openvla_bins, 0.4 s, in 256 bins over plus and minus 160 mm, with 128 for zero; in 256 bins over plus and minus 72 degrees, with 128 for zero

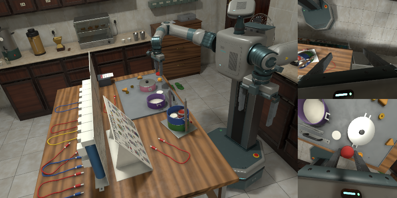R 82 -210 1755, 10 84 54, -50 -42 76, 52. L 453 68 940, 11 84 53, 49 42 -76, 128. Base. Camera 915, -11 -84 -53

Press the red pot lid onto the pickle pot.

163 157 67 128 128 128 85 128 128 128 128 128 128 255 128 128 128
